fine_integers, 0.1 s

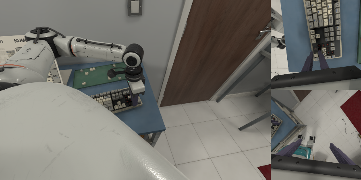R 314 -200 1265, 0 0 -100, 0 -100 0, 128. L 364 266 888, 0 0 -100, 51 86 0, 22. Base. Head 41 49. Camera 129 52 1337, 50 44 -75, 66 -75 0
31395,-20015,126519,-31414,-2,-6,12800,36362,26646,88819,-8284,-30258,-26,2242,0,0,0,7197,8495

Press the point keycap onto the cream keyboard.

31393,-20015,126519,-31414,-2,-6,12800,36362,26644,89535,-8297,-30264,-37,3242,-32,4,3,7196,8494
